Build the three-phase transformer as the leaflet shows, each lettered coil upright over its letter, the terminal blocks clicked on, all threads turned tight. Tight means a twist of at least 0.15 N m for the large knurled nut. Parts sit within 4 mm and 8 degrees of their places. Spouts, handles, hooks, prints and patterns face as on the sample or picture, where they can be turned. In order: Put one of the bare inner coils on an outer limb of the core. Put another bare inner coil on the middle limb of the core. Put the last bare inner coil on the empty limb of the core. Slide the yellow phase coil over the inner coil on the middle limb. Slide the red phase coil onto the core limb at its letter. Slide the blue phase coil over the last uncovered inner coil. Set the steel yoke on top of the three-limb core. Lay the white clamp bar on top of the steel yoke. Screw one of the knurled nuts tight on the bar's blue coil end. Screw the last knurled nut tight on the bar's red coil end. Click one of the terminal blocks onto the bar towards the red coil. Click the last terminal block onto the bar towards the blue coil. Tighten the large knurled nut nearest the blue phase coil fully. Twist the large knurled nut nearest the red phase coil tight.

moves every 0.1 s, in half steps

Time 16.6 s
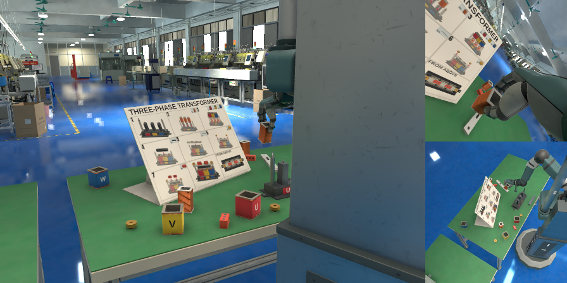C514 R547560553499594534463468587035t515521624i521570625m504570625e568434489

R503494482496500499500
R505492464492498498500
R508488438489496495500
R509486418485496494500
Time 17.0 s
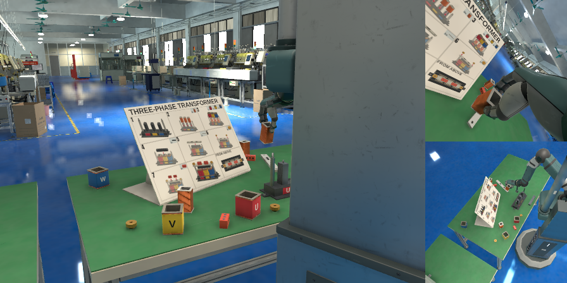C514 R548559546501595530461473588035t515521624i521570625m504570625e568431487

R512484406481496493500
R513486400479496493500
R516490399479496493500
R517498401479496493500
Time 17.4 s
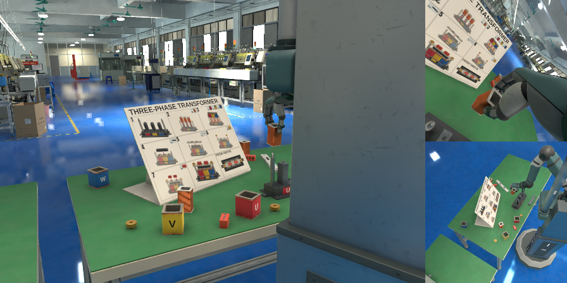C514 R550557526504598517457487589035t515521624i521570625m504570625e568421480

R516510413481496493500
R514522429485496494500
R509528455490498498500
R503528478494500499500
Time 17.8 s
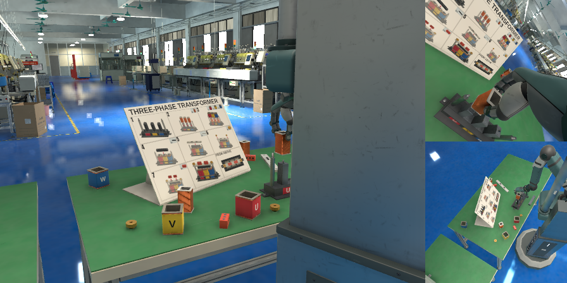C514 R553560511508599507455497589035t515521624i521570625m504570625e567420479

R500516494
R500506498
hold
hold
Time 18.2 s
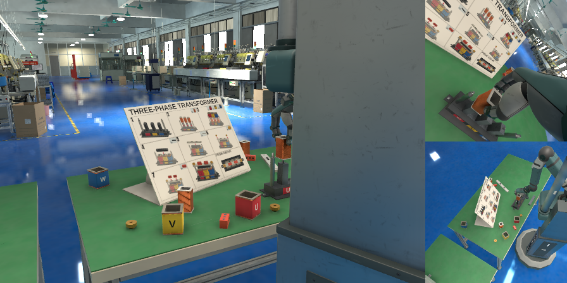C514 R553563510508599506455498589035t515521624i521570625m504570625e566422481

hold
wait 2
R499508504
R500520506
R500526506
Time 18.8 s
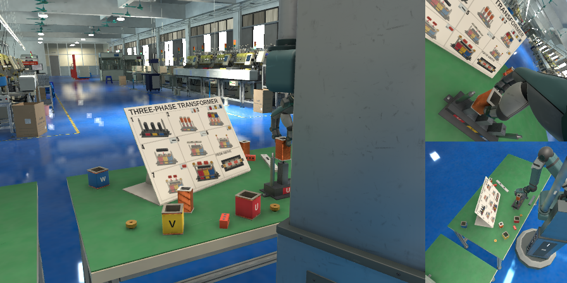C514 R553565511508599506455498589035t515521624i521570625m504570625e566424482

R501524502
R500524500
R500528498
R502540500t500519496
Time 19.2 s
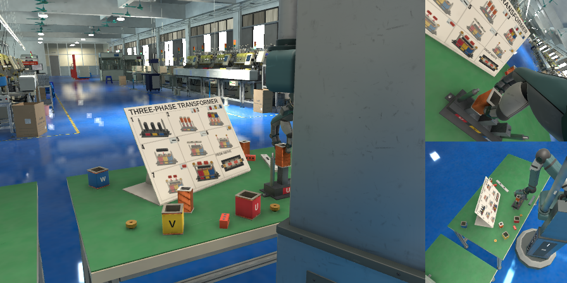C514 R553570511508599506455499589035t515521624i521570625m504570625e565430485

R502552500
R502556500
R500552498
R500538498
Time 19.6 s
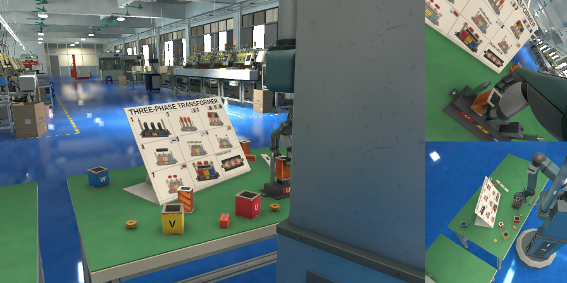C514 R554581511509599506455499589035t515520624i521570625m504570625e563441490

R500524500
hold
hold
hold
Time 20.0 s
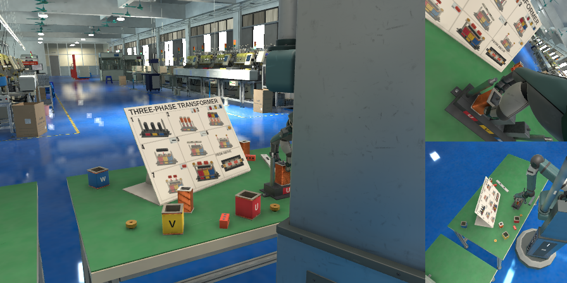C514 R553585511508599506455499589035t515520624i521570625m504570625e563444491

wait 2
Rt501510499i500494499m500496499
Rt500501500i500499500m500499500
Rt500498500i500502500m500502500
R502494499t500496500i500504500m500504500
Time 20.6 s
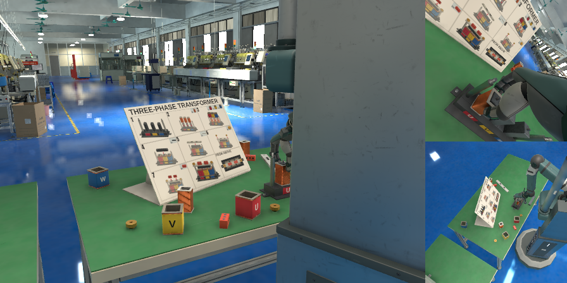C514 R553585511508599506455498589038t515518625i521571626m504571626e563444491

R502478499t500491500i500512500m500512500
R504460501t500487500i500516500m500515500
R516440508500500498500t501491500i500512500m500511500
R534426519503502495500t501496500
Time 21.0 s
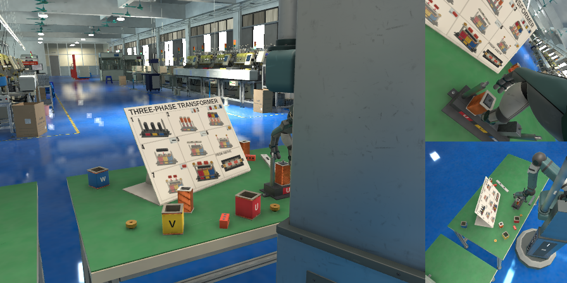C514 R555577512509599506455498589063t515507625i521586626m504585626e565437489

R558428531505502489500i500501500
R575442538505502487500
R589460539506504483500
R595472539506504483500
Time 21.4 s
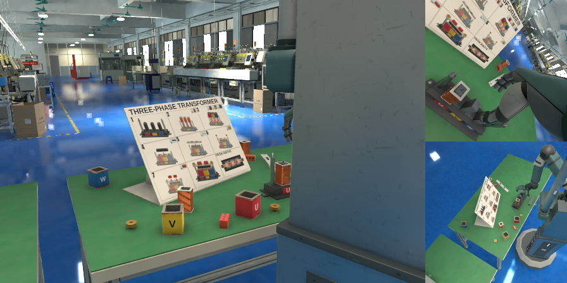C514 R569565519518598510457499590065t515507625i521587626m504586626e576425485

R595484532506504483500
R586490526506502485500
R566496517503502488500
R545498511502502492500
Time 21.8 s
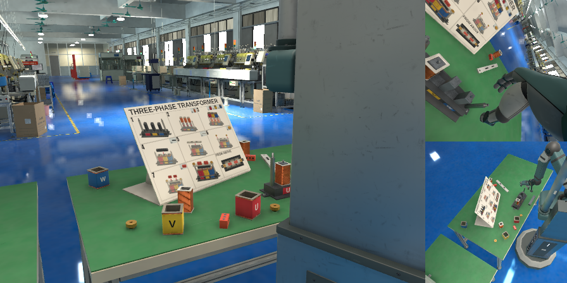C514 R585562525528595513459500591065t515507625i521587626m504586626e586423485

R524500504
hold
hold
hold
B500500502
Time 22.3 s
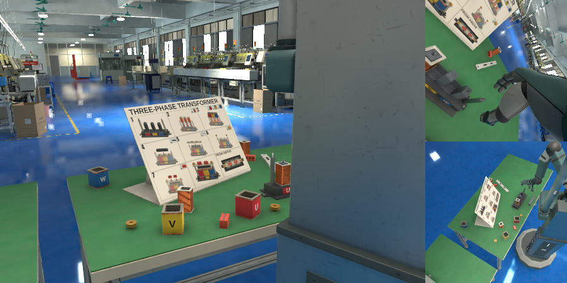C514 R588562525529595513459500591065t515507625i521587626m504586626e588423485

B500500507
R500500500 B500500514
B500500523
B500500531
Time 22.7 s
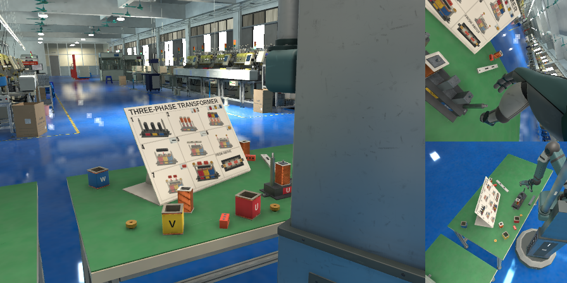C514 R583562525529595514455500589065t515507625i521587626m504586626e585424486

R498500500 B500500539
B501500545
B501500552
B501500559
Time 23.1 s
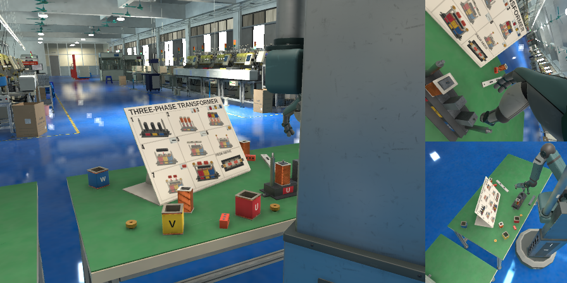C514 R567562525526595518443500582065t515507625i521587626m504586626e575424486

R500500500500498498500 B500500565
B500500570
B500500574
B501500578
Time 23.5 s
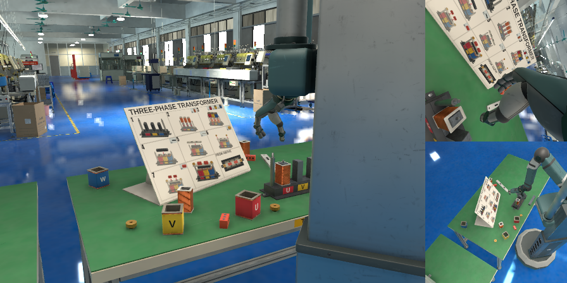C514 R546562521523594523429500571065t515507625i521587626m504586626e559424484

B501500582
R498500500 B501500585
B500500588
B500500589
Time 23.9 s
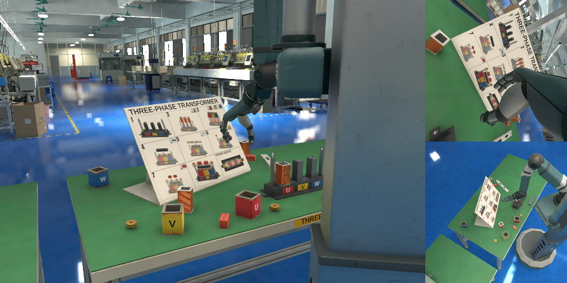C514 R515563508516595528413500549065t515507625i521587626m504586626e541424477

B501500590
B501500589
B501500588
B500500587
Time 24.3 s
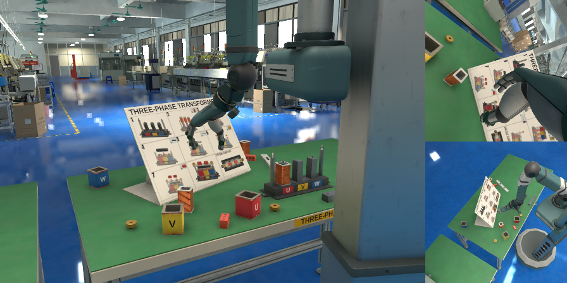C514 R492563489509594532403500526065t515507625i521587626m504586626e524424465

B501500585
B501500582
B501500578
B500500574
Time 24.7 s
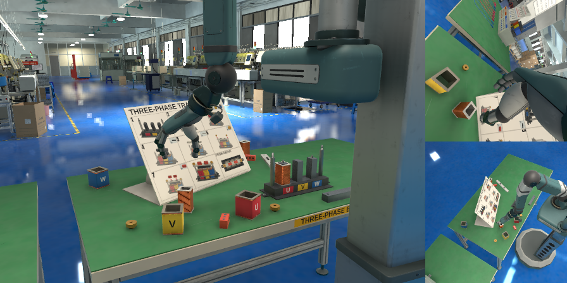C514 R475563467501595533400500503065t515507625i521587626m504586626e511424451

B500500569
B500500564
B501500557
R501500502 B501500551
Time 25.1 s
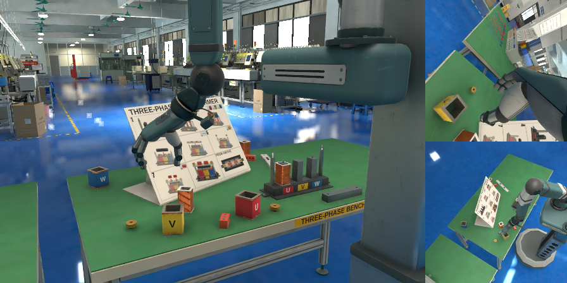C514 R466562450496594533401500487065t515507625i521587626m504586626e504424438

B501500544
B500500537
B500500529
B500500522
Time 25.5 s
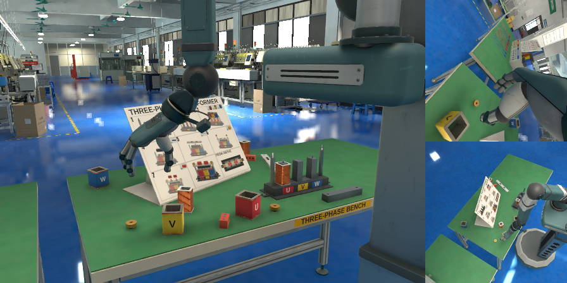C514 R462562437492594532403500476065t515507625i521587626m504586626e501424430

B500500514
R500500502500502500500
hold
hold
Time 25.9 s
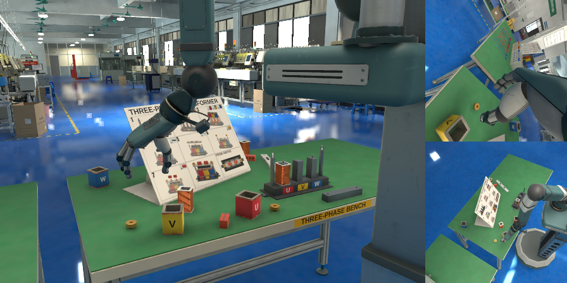C514 R461562435492595532403500474065t515507625i521587626m504586626e500424428

R502500500500500500500
hold
hold
R500498500
hold
R500500500
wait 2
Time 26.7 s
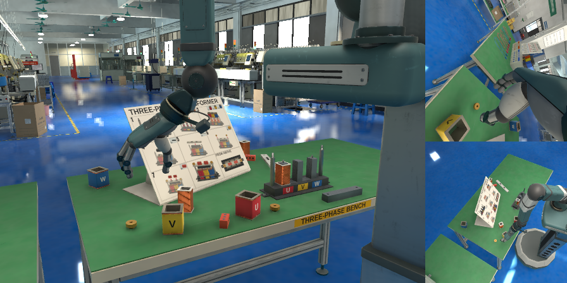C514 R461562435492595532403500474065t515507625i521587626m504586626e500424428

R503500519500506500500
R508502541500512500500
R515508570500518500500
R522516590500524500500
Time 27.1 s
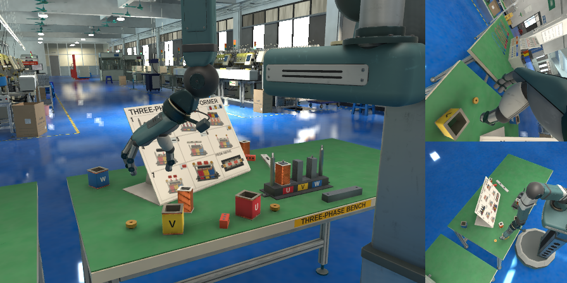C514 R463563442494595532402500481065t515507625i521587626m504586626e501424433

R528528602500526500500
R532536603500528500500
R538546601502526500500
R542552595502526500500
